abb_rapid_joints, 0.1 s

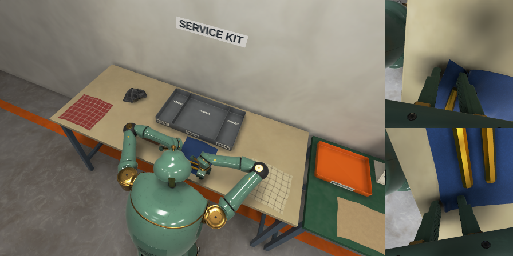R joints 132 30 -106 132 -104 89 -17, 394 -93 17, 2 -1 -100, 100 -3 2, 26. L joints 111 34 -86 129 132 -115 41, 418 107 16, 3 1 -100, 100 -3 3, 26. Torso joints 155. Base. Camera -241 -193 1287, 59 18 -78, 37 -93 7
T_ROB_R: MoveAbsJ [131.9,29.7,-105.6,131.6,-103.9,89.0,-17.2], vmax, fine, tool0;
T_ROB_R: g_MoveTo 26.3;
T_ROB_L: MoveAbsJ [111.3,34.3,-85.8,128.8,131.9,-114.7,40.7], vmax, fine, tool0;
T_ROB_L: g_MoveTo 26.3;
Set_torso [154.7];
Set_base [0.0,0.0,0.0];

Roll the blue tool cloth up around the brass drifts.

T_ROB_R: MoveAbsJ [131.2,29.6,-106.2,131.5,-104.8,88.6,-16.8], vmax, fine, tool0;
T_ROB_R: g_MoveTo 21.3;
T_ROB_L: MoveAbsJ [110.6,34.4,-86.1,128.7,130.9,-114.5,40.5], vmax, fine, tool0;
T_ROB_L: g_MoveTo 21.4;
Set_base [0.0,0.1,0.0];
